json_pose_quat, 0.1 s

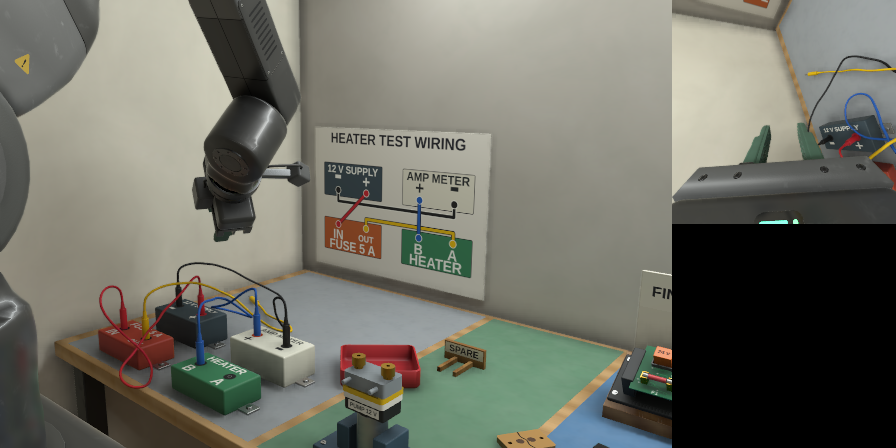R 555 323 168, 40 72 -57, -25 -52 -82, 38. Base. Camera -28 -394 347, 75 63 -20, 64 -77 0
{"arm": {"position": [0.555, 0.323, 0.168], "rotation": [0.447, -0.862, 0.206, -0.122], "gripper": 0.038}, "base": [0.000, 0.000, 0.000]}

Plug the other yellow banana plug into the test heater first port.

{"arm": {"position": [0.572, 0.329, 0.166], "rotation": [0.460, -0.839, 0.275, -0.089]}}
